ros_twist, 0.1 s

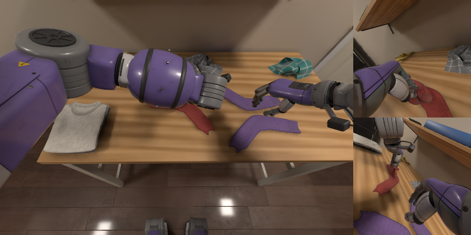R 431 -275 933, 14 11 -98, 76 63 17, 26, tips 15 26 124, 21 67 125, 4 68 125, -12 68 122. L 513 -14 893, 26 -2 -96, -67 -72 -17, 0, tips 13 -37 124, 22 -49 125, 2 -48 125, -12 -47 122. Base. Head 0 57. Camera 153 0 1308, 54 0 -84, 0 -100 0

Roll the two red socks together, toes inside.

right_twist: {linear: {x: 0.000, y: 0.000, z: 0.000}, angular: {x: 0.00, y: 0.00, z: 0.00}}
right_gripper: {position: 0.026}
right_thumb: {thumb_x: 0.000, thumb_y: 0.000, thumb_z: 0.000}
right_index: {index_x: 0.000, index_y: 0.000, index_z: 0.000}
right_middle: {middle_x: 0.000, middle_y: 0.000, middle_z: 0.000}
right_ring: {ring_x: 0.000, ring_y: 0.000, ring_z: 0.000}
left_twist: {linear: {x: -0.021, y: -0.034, z: -0.048}, angular: {x: 0.14, y: -0.05, z: -0.06}}
left_gripper: {position: 0.000}
left_thumb: {thumb_x: 0.000, thumb_y: 0.000, thumb_z: 0.000}
left_index: {index_x: 0.000, index_y: 0.000, index_z: 0.000}
left_middle: {middle_x: 0.000, middle_y: 0.000, middle_z: 0.000}
left_ring: {ring_x: 0.000, ring_y: 0.000, ring_z: 0.000}
cmd_vel: {linear: {x: 0.000, y: 0.000}, angular: {z: 0.00}}
head: {pan: 0.00, tilt: 0.00}
